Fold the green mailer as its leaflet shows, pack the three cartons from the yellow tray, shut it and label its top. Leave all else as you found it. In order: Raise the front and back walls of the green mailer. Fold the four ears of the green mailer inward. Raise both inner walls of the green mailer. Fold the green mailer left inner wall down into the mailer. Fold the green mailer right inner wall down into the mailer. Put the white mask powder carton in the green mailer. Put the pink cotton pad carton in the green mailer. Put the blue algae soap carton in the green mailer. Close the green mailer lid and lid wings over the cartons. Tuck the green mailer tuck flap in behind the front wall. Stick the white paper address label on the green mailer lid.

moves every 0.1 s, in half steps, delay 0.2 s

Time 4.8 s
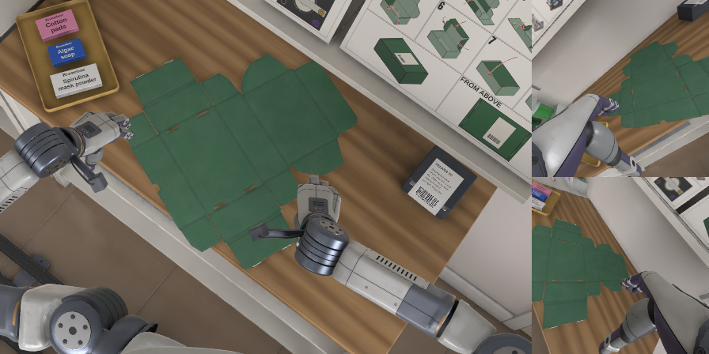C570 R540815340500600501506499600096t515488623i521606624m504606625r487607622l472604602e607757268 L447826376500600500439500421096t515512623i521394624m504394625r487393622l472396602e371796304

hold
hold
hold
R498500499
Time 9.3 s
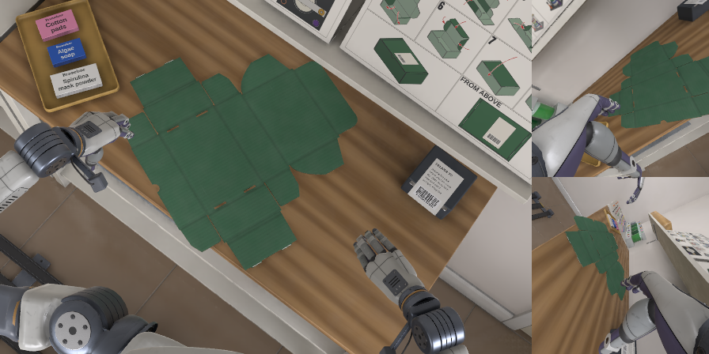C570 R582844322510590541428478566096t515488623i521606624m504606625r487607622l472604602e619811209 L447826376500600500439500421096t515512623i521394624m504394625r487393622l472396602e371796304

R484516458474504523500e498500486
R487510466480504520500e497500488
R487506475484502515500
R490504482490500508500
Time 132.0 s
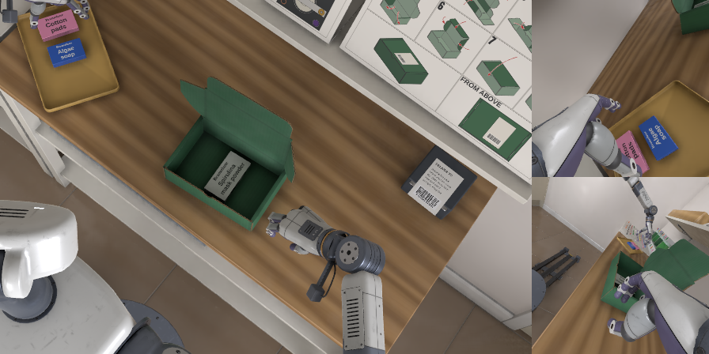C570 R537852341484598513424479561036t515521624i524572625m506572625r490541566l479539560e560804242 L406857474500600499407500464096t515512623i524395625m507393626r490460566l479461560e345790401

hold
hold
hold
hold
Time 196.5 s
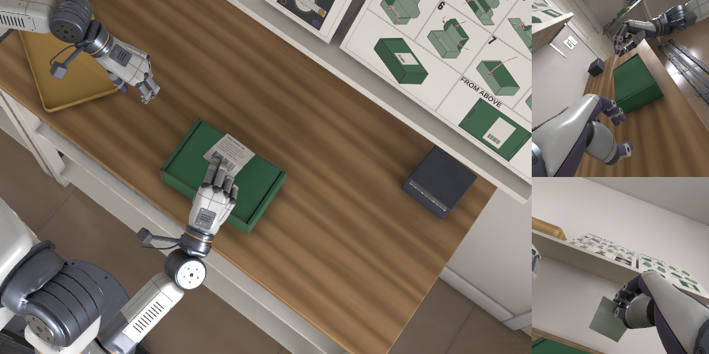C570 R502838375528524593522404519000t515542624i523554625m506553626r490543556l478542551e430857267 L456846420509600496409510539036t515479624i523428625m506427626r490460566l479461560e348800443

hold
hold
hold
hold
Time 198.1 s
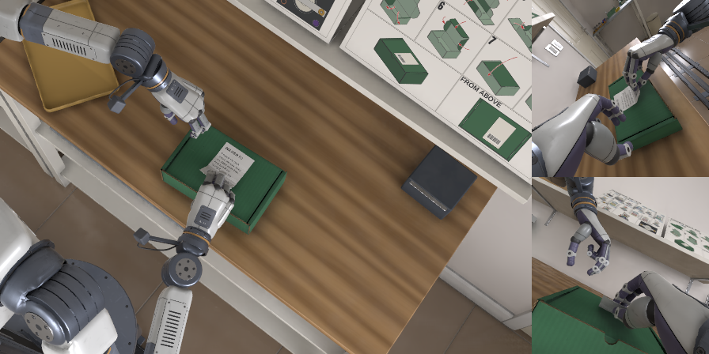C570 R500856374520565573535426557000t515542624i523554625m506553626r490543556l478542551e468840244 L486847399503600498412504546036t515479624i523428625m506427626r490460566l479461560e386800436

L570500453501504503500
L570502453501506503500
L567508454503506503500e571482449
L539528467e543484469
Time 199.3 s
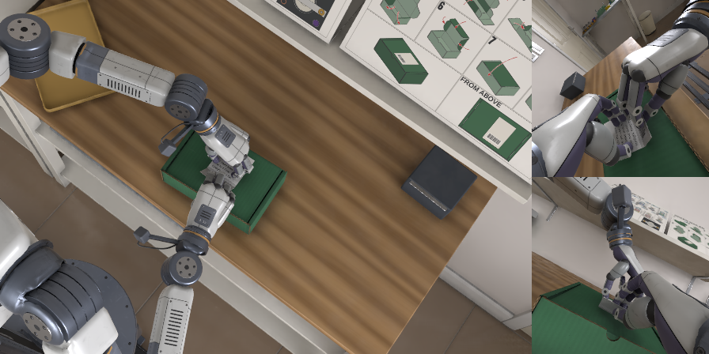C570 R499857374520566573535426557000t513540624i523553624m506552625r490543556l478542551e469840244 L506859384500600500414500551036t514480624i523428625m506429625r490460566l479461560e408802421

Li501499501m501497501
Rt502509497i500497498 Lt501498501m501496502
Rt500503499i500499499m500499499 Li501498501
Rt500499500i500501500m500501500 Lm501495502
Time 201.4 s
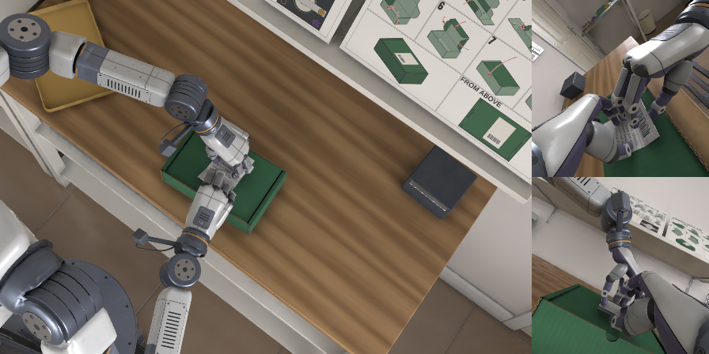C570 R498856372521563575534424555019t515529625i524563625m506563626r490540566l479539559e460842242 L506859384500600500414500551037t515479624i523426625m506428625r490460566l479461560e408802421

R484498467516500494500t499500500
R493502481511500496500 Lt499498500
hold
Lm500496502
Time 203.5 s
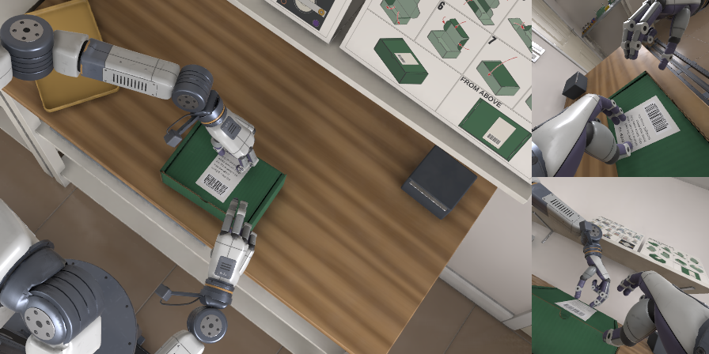C570 R514848348519549585519413546073t515503625i524590625m506590626r490540566l478539560e447842238 L509858389500600500415500552037t514479624i524427625m506426626r490460566l479461560e410802419

R572478467491484491500 L496514500
R548488480494490495500 L494502495
L488488483t501500500
R502500501 L472484461t502500500
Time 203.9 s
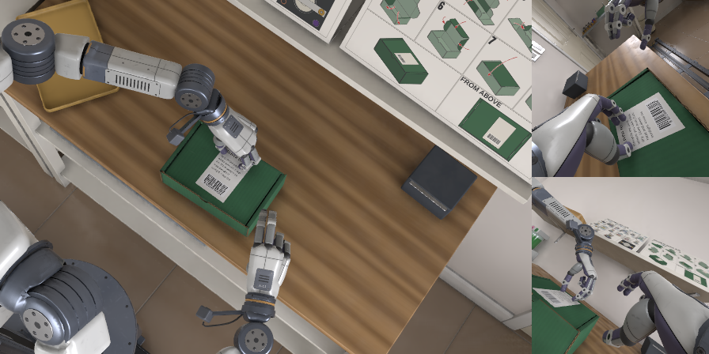C570 R528844341512554583508416553073t515502625i524590625m506590626r490540566l478539560e463836236 L509859389500600500415500552037t514479624i524427625m506427625r490460566l479461560e410802419

L457488441t501500500e481490522
L452496432e482490520
L459504440
L478518461
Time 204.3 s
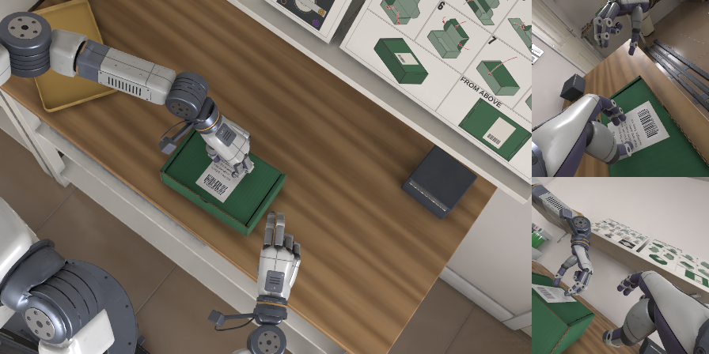C570 R529843341512555583508416554073t515502625i524590625m506590626r490540566l478539560e463836236 L503856380500600500415500552037t515479624i524427625m506427625r490460566l479461560e407800423

L491530485
L497524497
L497508501
L497492501
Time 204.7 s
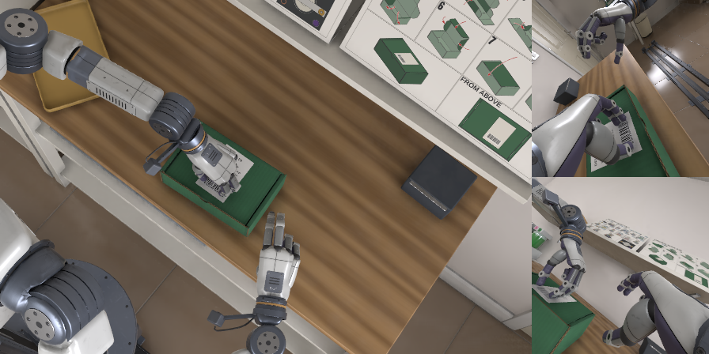C570 R529843341512555583508416554073t515502625i524590625m506590626r490540566l478539560e463836236 L499859373501600500415501552037t515479624i524427625m506428625r490460566l479461560e406802423

L496472505
L486458516498498499500
L470456528497496497500
L448462542498494495500
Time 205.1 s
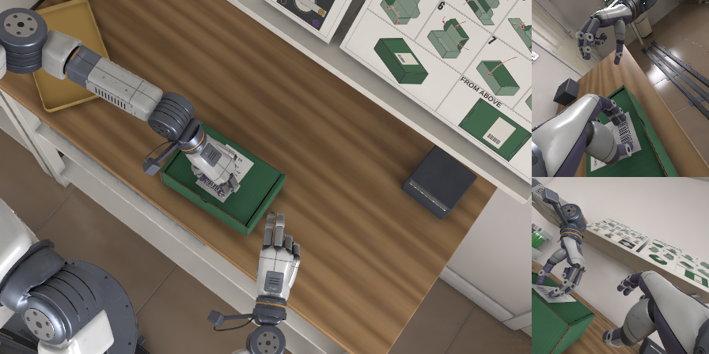C570 R530844341512555583508416554073t515502625i524590625m506590626r490540566l478539560e463836236 L498856373500600500415500552037t515479624i524427625m506427625r490460566l479461560e404800425

L436464554496492494500e424480556
L429468560496492494500
L428470562496492494500
L427470559496492494500
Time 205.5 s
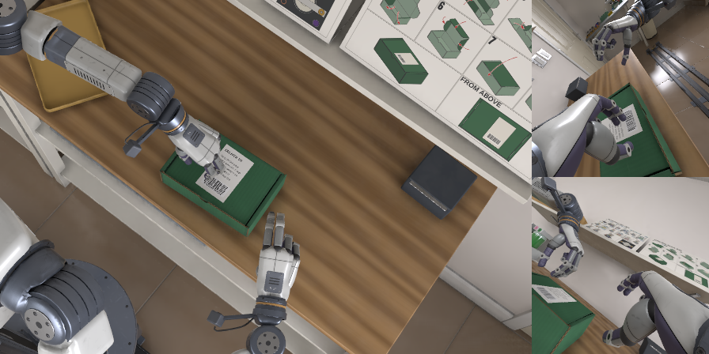C570 R529844341512555583508416554073t515502625i524590625m506590626r490540566l478539560e463836236 L487848383504600498412505548037t515479624i524427625m506427625r490460566l479461560e390796436

L427468559494492493500
L426470561494492493500
L432472559496492494500
L457482537
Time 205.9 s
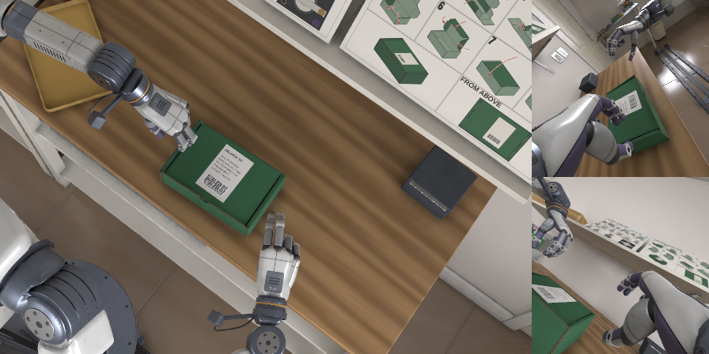C570 R529844341512554583508416554073t515502625i524590625m506590626r490540566l478539560e463836236 L472841395510599495410511542037t515479624i524427625m506427625r490460566l479461560e369795443

L484494510498498499500
L501502498500500500500
hold
hold
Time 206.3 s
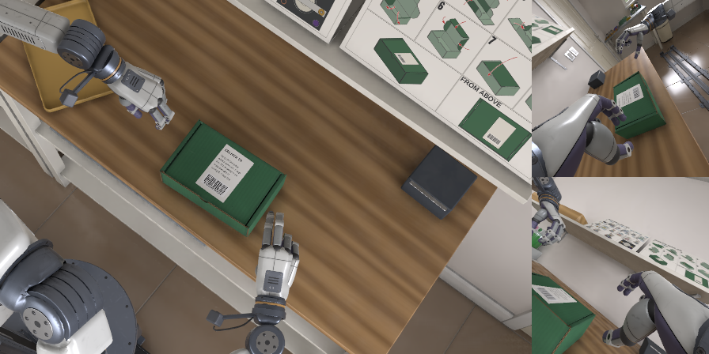C570 R529843341512555583508416554073t515502625i524590625m506590626r490540566l478539560e463836236 L465838401513599494409514539037t515479624i524427625m506427625r490460566l479461560e361794445

hold
hold
R498500499 L500500500
R497498497 L499498502
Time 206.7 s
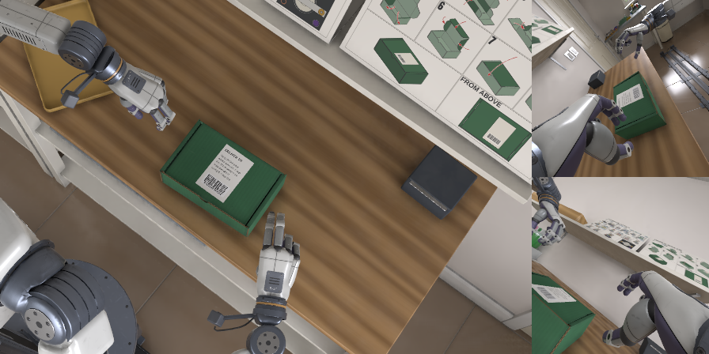C570 R529844341512555583508416554073t515502625i524590625m506590626r490540566l478539560e463836236 L465838401513599495409514540037t515479624i524427625m506427625r490460566l479461560e361794445

R495498498 L497498501
R496498498
hold
hold
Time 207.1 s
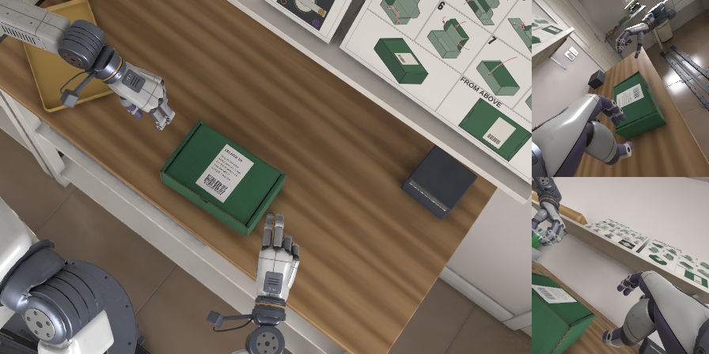C570 R529843341512555583508416554073t515502625i524590625m506590626r490540566l478539560e462835235 L465838401513599495409514540037t515479624i524427625m506427625r490460566l479461560e360794445

hold
hold
hold
hold
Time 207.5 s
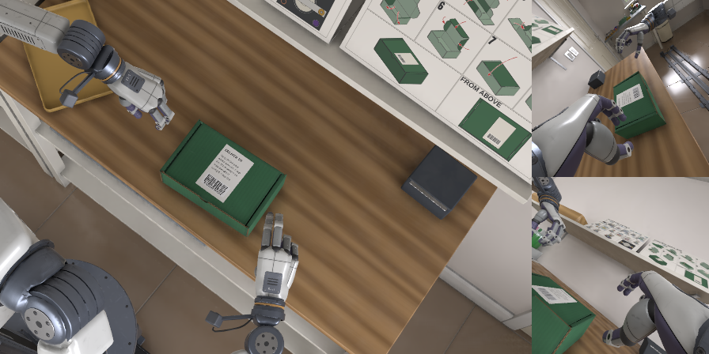C570 R529843341512555583508416554073t515502625i524590625m506590626r490540566l478539560e462835235 L464838401513599495409514540037t515479624i524427625m506427625r490460566l479461560e360794445

hold
hold
hold
hold
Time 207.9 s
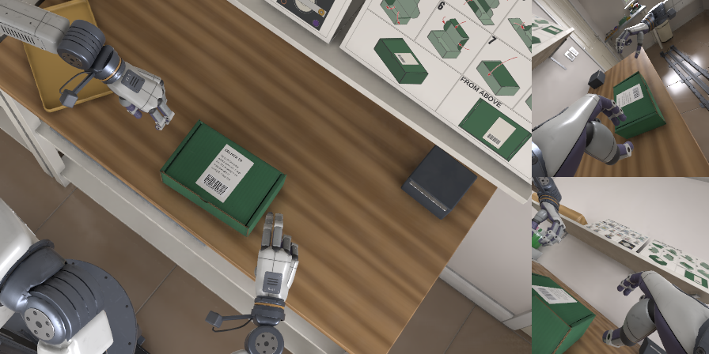C570 R529843341512555583508416554073t515502625i524590625m506590626r490540566l478539560e462835235 L464838401513599495409514540037t515479624i524427625m506427625r490460566l479461560e360794445

done
